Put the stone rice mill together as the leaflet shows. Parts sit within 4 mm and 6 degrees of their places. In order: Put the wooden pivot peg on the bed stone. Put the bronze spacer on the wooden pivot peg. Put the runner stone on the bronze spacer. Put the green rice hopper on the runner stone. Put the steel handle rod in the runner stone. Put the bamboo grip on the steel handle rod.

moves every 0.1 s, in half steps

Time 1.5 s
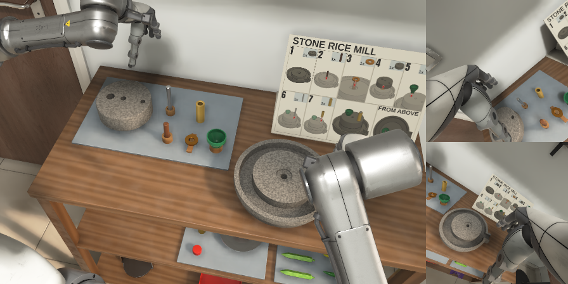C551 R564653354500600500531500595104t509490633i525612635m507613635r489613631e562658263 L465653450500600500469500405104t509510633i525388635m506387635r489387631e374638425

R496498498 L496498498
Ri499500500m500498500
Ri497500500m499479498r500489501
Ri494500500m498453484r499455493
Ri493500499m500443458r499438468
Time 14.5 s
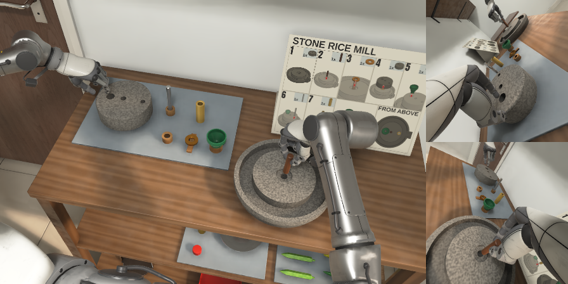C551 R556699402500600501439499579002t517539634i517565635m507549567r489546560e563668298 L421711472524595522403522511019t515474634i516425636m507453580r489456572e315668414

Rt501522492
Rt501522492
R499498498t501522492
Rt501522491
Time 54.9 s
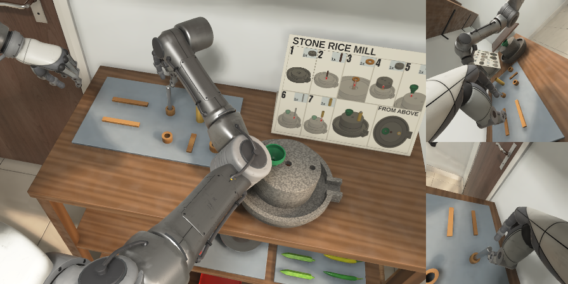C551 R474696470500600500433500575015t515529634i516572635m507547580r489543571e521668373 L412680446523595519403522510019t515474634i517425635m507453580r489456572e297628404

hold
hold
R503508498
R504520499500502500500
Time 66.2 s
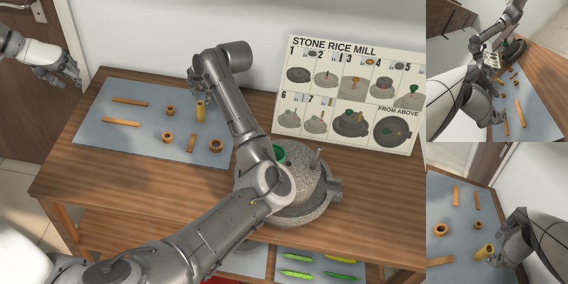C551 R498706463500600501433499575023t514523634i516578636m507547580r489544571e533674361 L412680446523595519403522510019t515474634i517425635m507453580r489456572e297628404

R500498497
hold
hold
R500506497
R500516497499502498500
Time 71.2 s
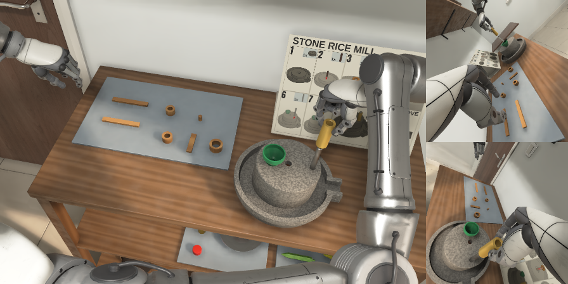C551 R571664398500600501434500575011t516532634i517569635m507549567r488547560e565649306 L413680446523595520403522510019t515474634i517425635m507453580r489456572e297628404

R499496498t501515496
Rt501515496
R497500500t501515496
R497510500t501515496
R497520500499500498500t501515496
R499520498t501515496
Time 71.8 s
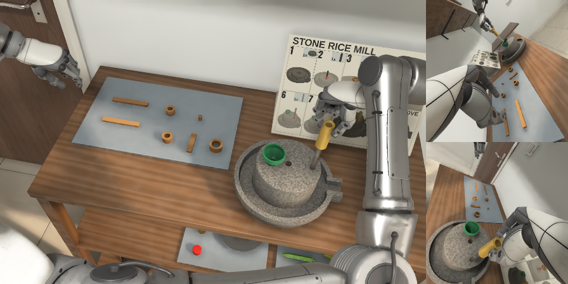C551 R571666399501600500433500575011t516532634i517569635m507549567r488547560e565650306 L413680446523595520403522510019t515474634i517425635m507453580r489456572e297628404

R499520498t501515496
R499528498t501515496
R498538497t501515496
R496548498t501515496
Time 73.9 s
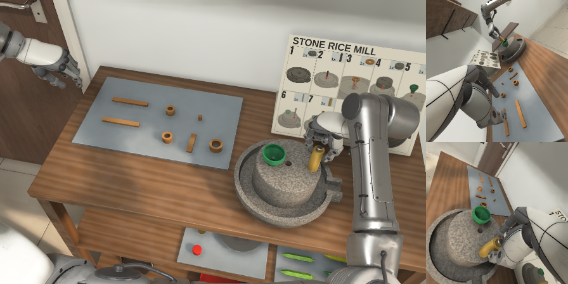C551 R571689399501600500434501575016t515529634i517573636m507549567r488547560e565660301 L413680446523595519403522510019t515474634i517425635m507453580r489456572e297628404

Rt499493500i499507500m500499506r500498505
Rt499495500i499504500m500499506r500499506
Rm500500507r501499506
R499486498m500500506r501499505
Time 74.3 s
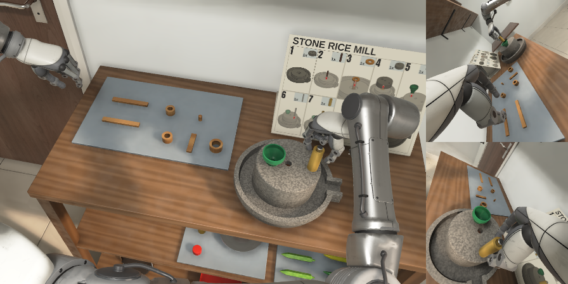C551 R571689399501600500434501575024t514523634i516578636m507548576r489545568e565660301 L413680446523595520403522510019t515474634i517425635m507453580r489456572e297628404

R499468498m500499505r500498504
R498442494m500500502
R499418486m500500502
R505418456
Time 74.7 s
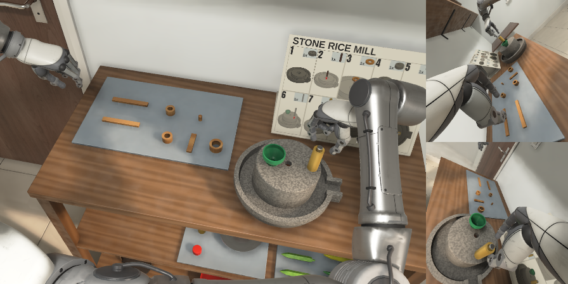C551 R572676397501600500434500575024t514523634i516578636m507547580r489543571e565655302 L413680446523595519403522510019t515474634i517425635m507453580r489456572e297628404

R514438421
R521462393
R524478383e496450396
R523488386e488448395
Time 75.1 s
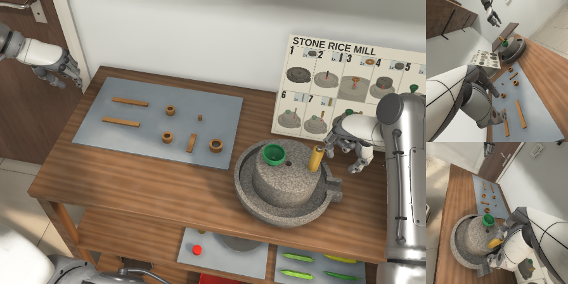C551 R576669375502600501434500575024t514523634i516578636m507547580r489543571e566645283 L413680446523595520403522510019t515474634i517425635m507453580r489456572e297629404

R519490394e483456406
R515490415e485470432
R508496440
R502498466
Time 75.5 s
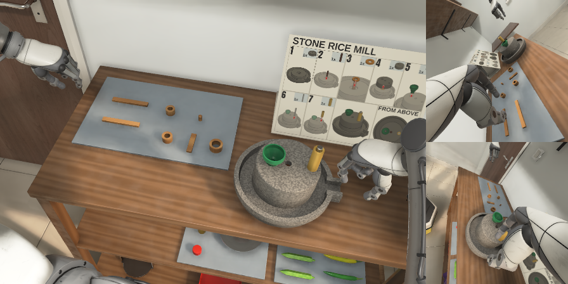C551 R579668360501600501434500575024t514523634i516578636m507547580r489543571e563639268 L412680446523595520403522510019t515474634i517425635m507453580r489456572e297629404

R501498484
hold
hold
R496496498
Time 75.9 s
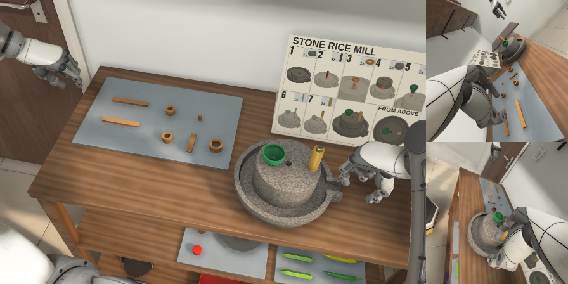C551 R580668359501600500434500575024t514523634i516578636m507547580r489543571e562639267 L413680446523595519403522510019t515474634i517425635m507453580r489456572e297628404

hold
hold
R496498498
hold
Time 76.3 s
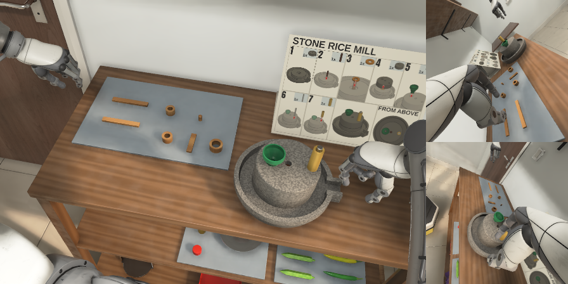C551 R579668359501600500434501575024t514523634i516578636m507547580r489543571e562639267 L413680446523595520403522510019t515474634i517425635m507453580r489456572e297628404

hold
hold
hold
hold
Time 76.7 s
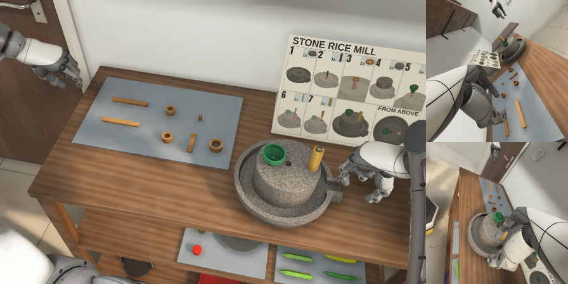C551 R579668359501600500434501575024t514523634i516578636m507547580r489543571e562639267 L413680446523595520403522510019t515474634i517425635m507453580r489456572e297628404

done
